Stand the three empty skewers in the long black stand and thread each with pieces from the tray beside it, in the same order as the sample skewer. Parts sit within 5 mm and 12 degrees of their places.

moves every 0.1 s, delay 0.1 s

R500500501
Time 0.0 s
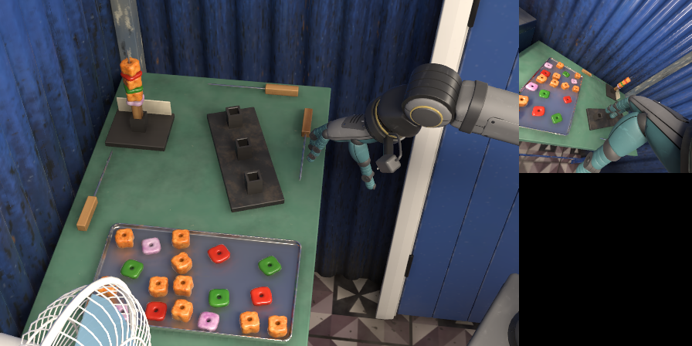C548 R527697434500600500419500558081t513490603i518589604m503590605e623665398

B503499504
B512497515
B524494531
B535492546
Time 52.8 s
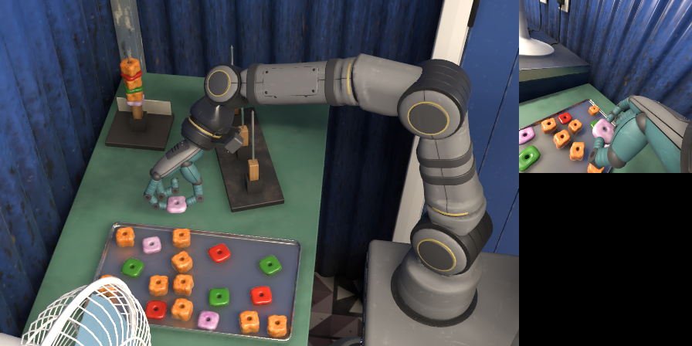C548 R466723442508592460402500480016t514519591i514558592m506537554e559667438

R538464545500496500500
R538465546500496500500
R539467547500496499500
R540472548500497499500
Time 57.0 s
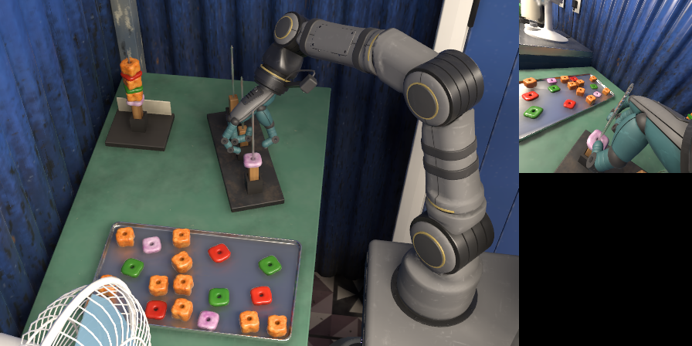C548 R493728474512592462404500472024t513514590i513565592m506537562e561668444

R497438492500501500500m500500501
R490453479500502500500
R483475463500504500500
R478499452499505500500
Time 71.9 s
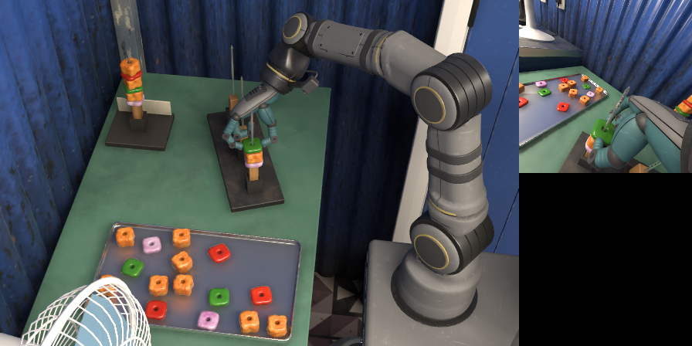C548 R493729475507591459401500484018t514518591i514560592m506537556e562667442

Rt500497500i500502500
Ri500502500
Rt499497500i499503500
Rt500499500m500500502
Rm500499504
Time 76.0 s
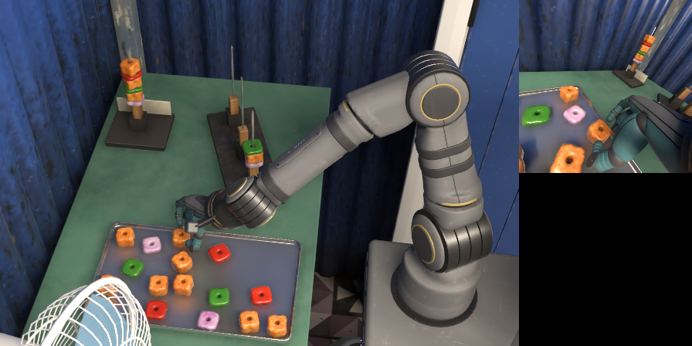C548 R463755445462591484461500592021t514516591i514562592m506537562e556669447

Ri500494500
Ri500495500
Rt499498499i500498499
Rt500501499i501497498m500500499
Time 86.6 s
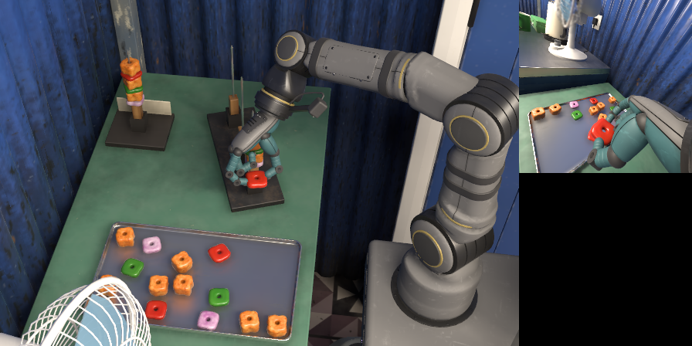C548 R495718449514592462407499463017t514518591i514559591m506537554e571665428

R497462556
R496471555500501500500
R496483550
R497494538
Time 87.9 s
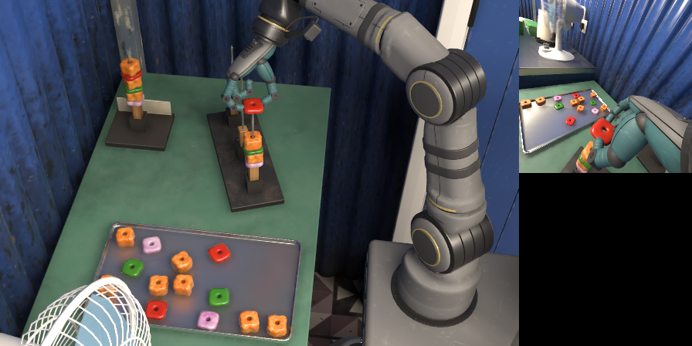C548 R493706475514591462407500464018t514518591i514559592m506537556e561668446

R498515500
R499523501
R500531501
R500534501
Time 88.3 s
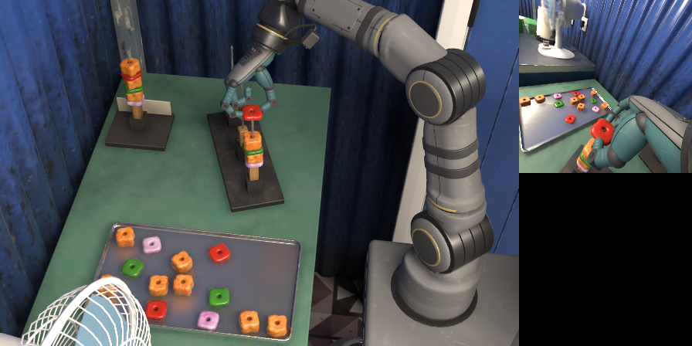C548 R493711475514591462407500464018t514518591i514559592m506537556e561668446

R500532500i500498499m500500501
R500523500t500501500i500499500
R499514500t500499500i500501500m500500499
R499506500t500498500i500501500m500500499
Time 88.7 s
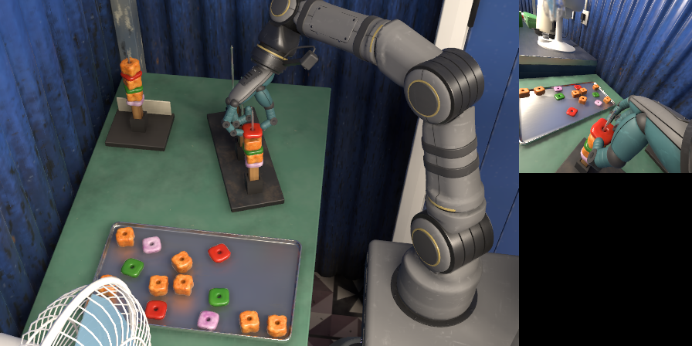C548 R493721475514591462407500464018t514518591i514560592m506537557e561668447

Rt500497500i500502500
Ri500502500
Rt499497500i499503500
Rt499498500m500500501
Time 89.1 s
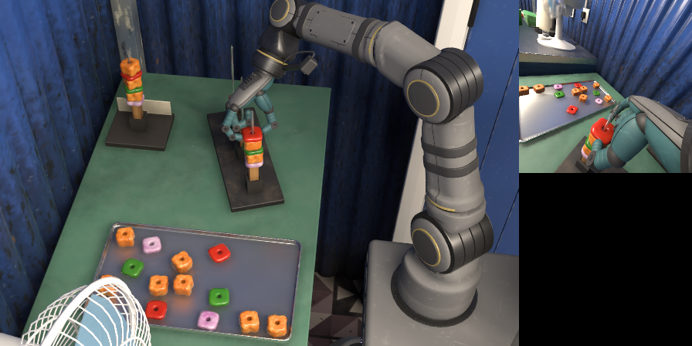C548 R493722475514591462407500464022t514515591i514562592m506537556e561668447

Rt499500500m500499504
R500490500i500501500m500500505
R500474500m500500504
R499457497m500500503
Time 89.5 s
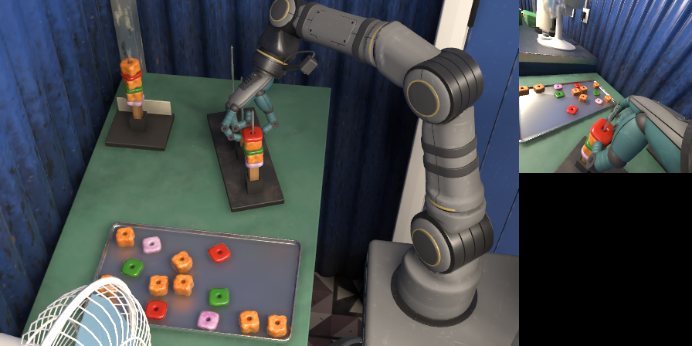C548 R493721475514592462407500464024t513514591i513564592m506537560e561668446

R499445491
R498454477
R498477458
R497504443
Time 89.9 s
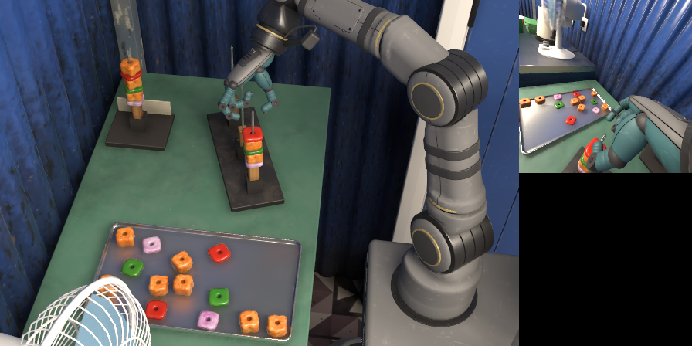C548 R493707472514592463407500464024t513514591i513564592m506537562e562667444

R497524437499499500500
R497535437
R497540439
R498542440500499500500
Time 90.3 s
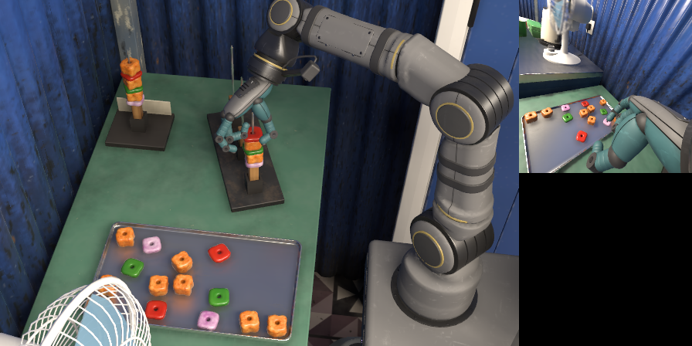C548 R492713450514591462407500464024t513514591i513564592m506537562e570665430

R498543441e513500476
R498543441e511501479
R497543442
R497543442500499500500
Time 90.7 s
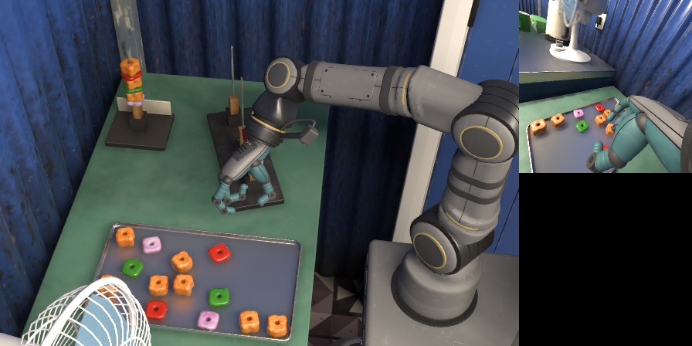C548 R491725432515591462407500463024t513514591i513564592m506537562e573665424

R498545443
R498545451
R499543462
R499534476
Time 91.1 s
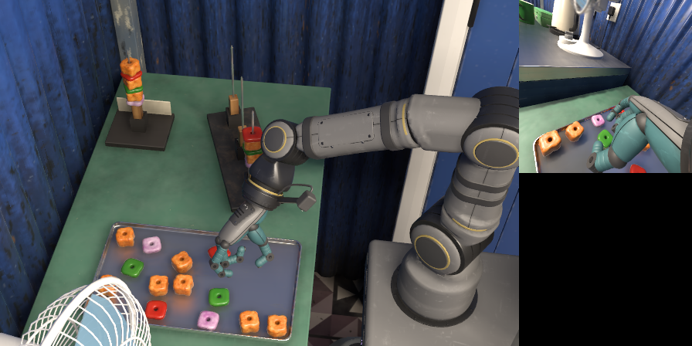C548 R491740414515591462408500462024t513514591i513564592m506537562e574665422

R499520488
hold
R500502500
hold
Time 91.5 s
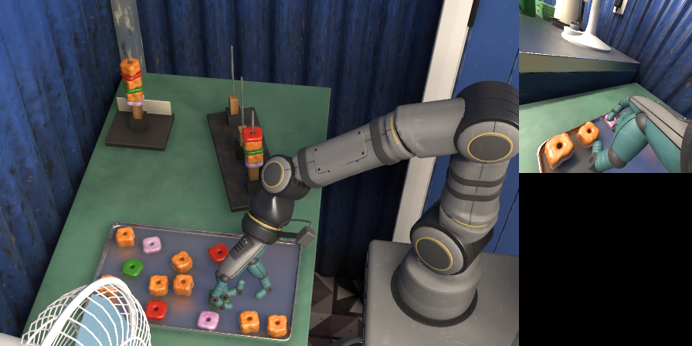C548 R491749407515591462408500462024t513514591i513564592m506537562e571665425

hold
R502506495
R504513490
R504517488
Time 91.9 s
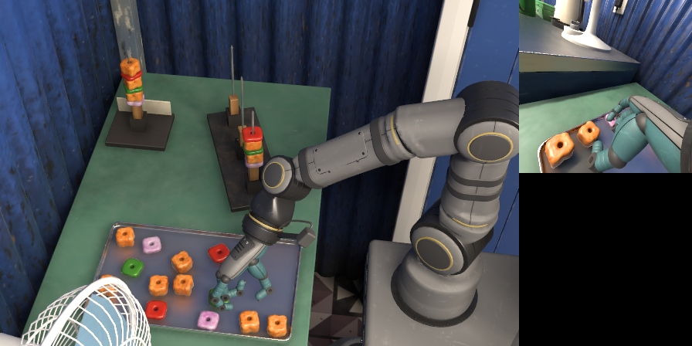C548 R491750407515591462407500462024t513514591i513564592m506537562e571665425

R504517492t500503500i500497500
R502513496t501505500i501495500
R501509499i501495500
Ri501495500
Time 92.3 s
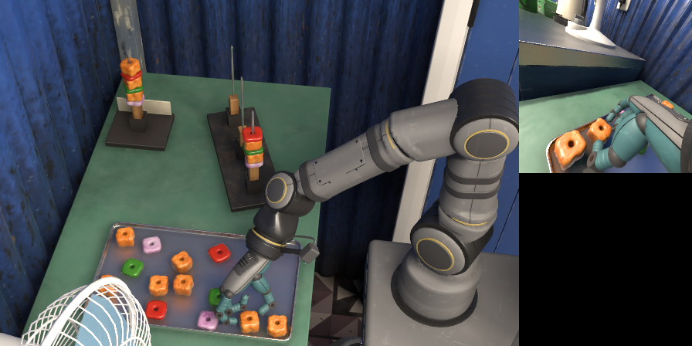C548 R492755404515591462408500462020t513516591i514562592m506537562e570665426

R499501500i500495500
Rt500499500i500499500
Rt499500499i500498499m500500499
Rt500503498i501496498m500500497
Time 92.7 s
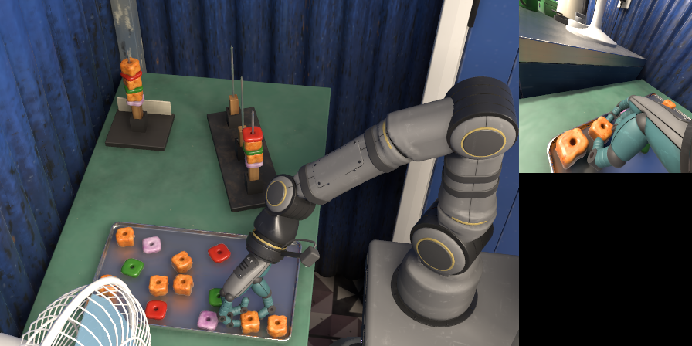C548 R492756404515591462408500462017t514518591i514558592m506537562e569665427

hold
R500492503t501504499i501496499m500500497
R500478506m500500497
R500465516500499500500i500495499
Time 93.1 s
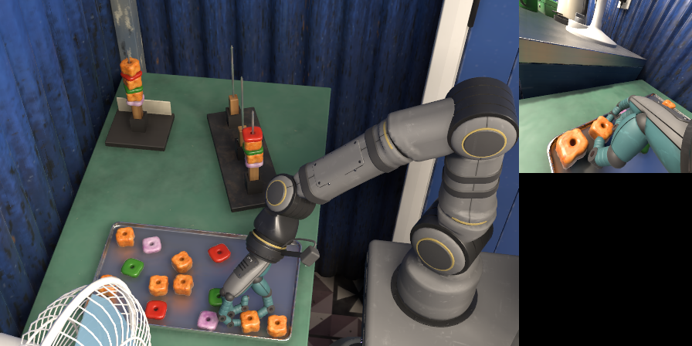C548 R492753404515591462407500462014t514520590i515557592m506537558e570665426

R500457529m500500497
R500455542
R500456550t499503499i501495498m500500497
R501457553
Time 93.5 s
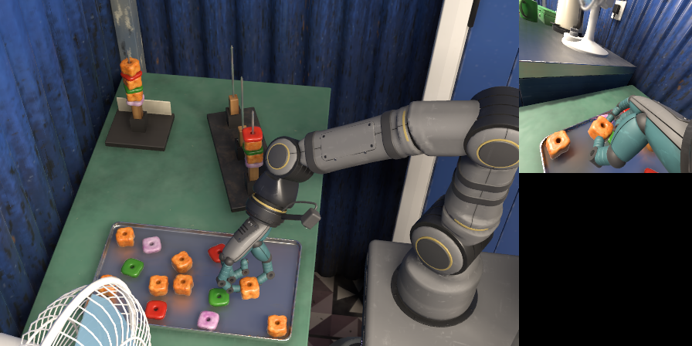C548 R492741413515591463408499461014t515520591i514557592m506537555e575665422

R501458555m500501498
R501459555
R501460555500499499500
R501460555
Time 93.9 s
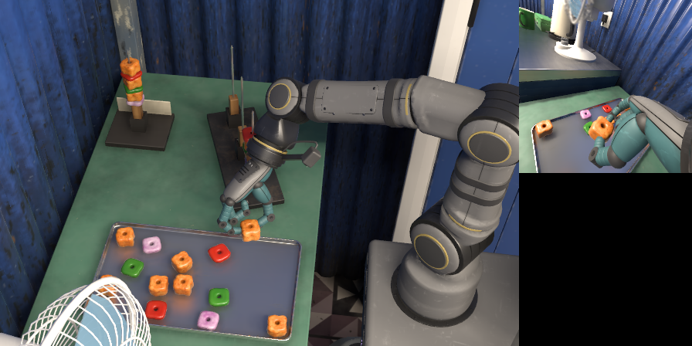C548 R492727431515591463408499461014t514520591i514557592m506538553e574665424

R501460555
R501460555
R501461555
R501463557
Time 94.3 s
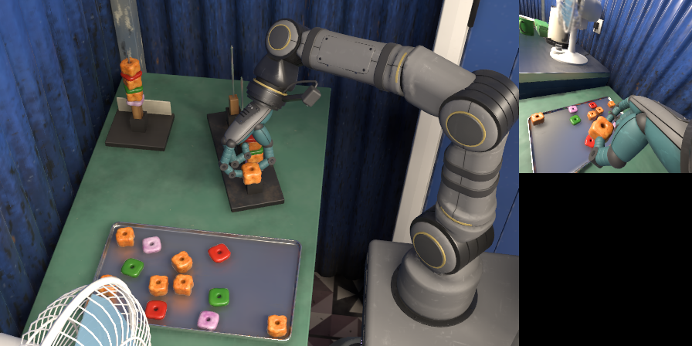C548 R493713449516591463408500460014t514520591i514557592m506538553e570665430

R501468559
R500476557
R500487551500499500500
R500496538
